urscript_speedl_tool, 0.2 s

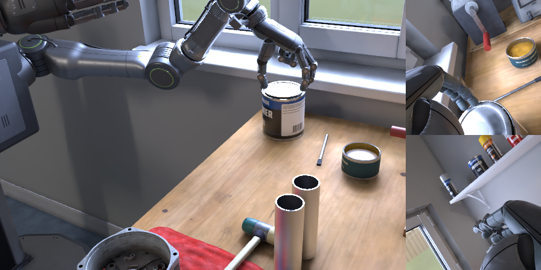R -188 150 810, 59 18 79, 78 -37 -50, 114, tips 18 -13 147, 25 124 148, 5 125 149, -15 125 145, -33 123 122. L 166 465 1077, 0 100 0, -98 0 22, 79, tips 17 -8 148, 28 -104 150, 7 -107 149, -12 -51 67, -26 -50 60. Camera 1503, -4 48 87, 100 7 0

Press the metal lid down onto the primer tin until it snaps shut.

speedl(in_tool([0.002, -0.001, -0.001, 0.00, 0.00, 0.00]), a=5) # right
rq_move(0) # right
set_thumb([0.000, 0.000, 0.000]) # right
set_index([0.000, 0.000, 0.000]) # right
set_middle([0.000, 0.000, 0.000]) # right
set_ring([0.000, 0.000, 0.000]) # right
set_little([0.000, 0.000, 0.000]) # right
speedl(in_tool([-0.001, 0.000, 0.030, -0.02, 0.01, 0.00]), a=5) # left
rq_move(112) # left
set_thumb([0.000, 0.000, 0.000]) # left
set_index([0.000, 0.000, 0.000]) # left
set_middle([0.000, 0.000, 0.000]) # left
set_ring([0.000, 0.000, 0.000]) # left
set_little([0.000, 0.000, 0.000]) # left
